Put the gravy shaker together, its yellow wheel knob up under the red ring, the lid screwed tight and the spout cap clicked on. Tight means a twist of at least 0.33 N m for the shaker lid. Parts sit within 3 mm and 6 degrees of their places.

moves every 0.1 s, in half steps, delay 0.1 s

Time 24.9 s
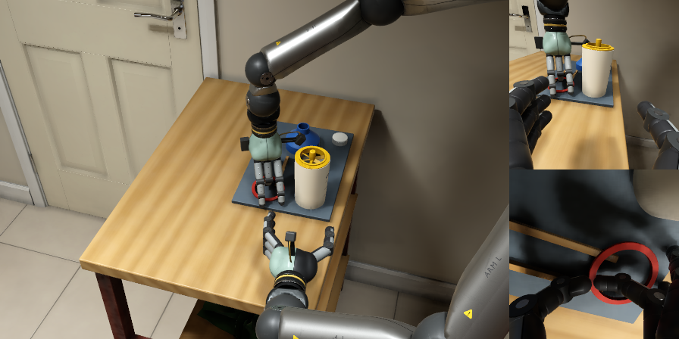C540 R502747532502600497514496401001t500488629i523585642m500507630r477584642e563636543 L518725470517509598599500483103t500561644i523441647m500441647r477441647e562677367

R504488500
R504482500
R504478500e497482508
R504476500
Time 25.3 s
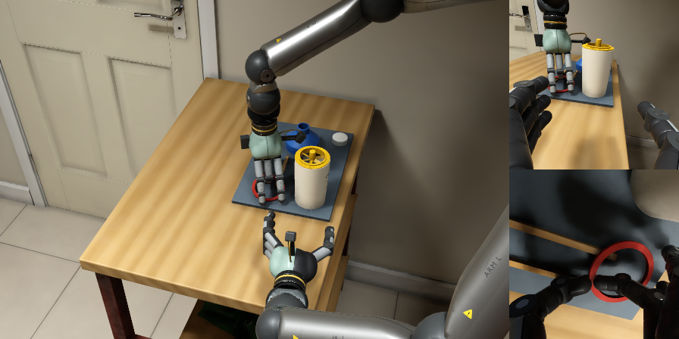C540 R502745532502600497514497401001t500488629i523582643m500507630r477582643e563633545 L518725470517509598599500483103t500561644i523441647m500441647r477441647e562677367

R502480500
hold
hold
hold
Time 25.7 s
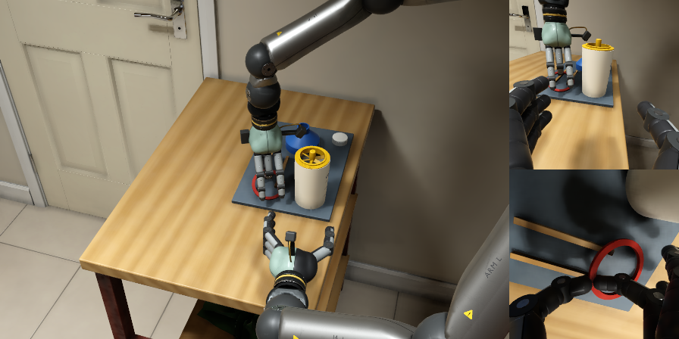C540 R502742532502600497514497401000t500489628i523582643m500507630r477582643e563631547 L518725470517509598599500483103t500561644i523441647m500441647r477441647e562677367

R504498500
R504492500494500500500
R502484500486502499500
R502476502480502498500
